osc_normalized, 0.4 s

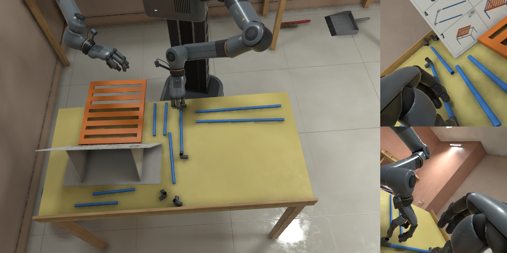R 438 -152 1045, 16 53 -83, 23 80 56, 34, tips 16 22 124, 26 72 125, 6 72 124, -13 40 67. L 443 65 850, 0 -1 -100, -97 -22 0, 29, tips 16 -24 123, 26 -70 124, 6 -69 124, -13 -40 67. Base. Camera 1231 368 2051, -48 -15 -86, -20 98 -6

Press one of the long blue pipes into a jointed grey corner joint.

[-0.043, 0.450, -0.334, -0.270, 0.077, 0.051, 0.30, 0.000, 0.000, 0.000, 0.000, 0.000, 0.000, 0.000, 0.000, 0.000, 0.000, 0.000, 0.000, -0.111, 0.571, -0.006, -0.005, -0.004, 0.013, 0.39, 0.000, 0.000, 0.000, 0.000, 0.000, 0.000, 0.000, 0.000, 0.000, 0.000, 0.000, 0.000, 0.000, 0.000, 0.000]
